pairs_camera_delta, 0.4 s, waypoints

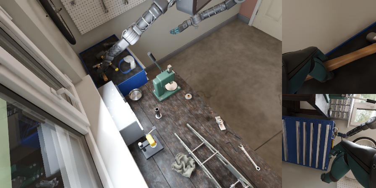R 336 -626 1607, -59 -11 80, -63 68 -37, 66, tips 17 15 125, 21 86 125, 4 106 126, -13 107 121. L -353 -172 1537, 9 59 80, 83 -49 26, 0, tips 16 -37 124, 24 -53 125, 4 -50 118, -13 -56 122. Base. Camera 1243, -20 -52 -83

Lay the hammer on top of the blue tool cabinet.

R: position x=+0 y=+0 z=+0 grip=+1 thumb thumb_x=+0 thumb_y=+0 thumb_z=+0 index index_x=+0 index_y=+1 index_z=+0 middle middle_x=+0 middle_y=+0 middle_z=+0 | L: position x=-1 y=+0 z=+0 grip=+4 thumb thumb_x=+0 thumb_y=+3 thumb_z=+0 index index_x=+1 index_y=-3 index_z=+0 middle middle_x=+0 middle_y=-4 middle_z=+2 ring ring_x=+0 ring_y=-4 ring_z=+0 | base forward=+0 left=+0 turn_left=+0.0
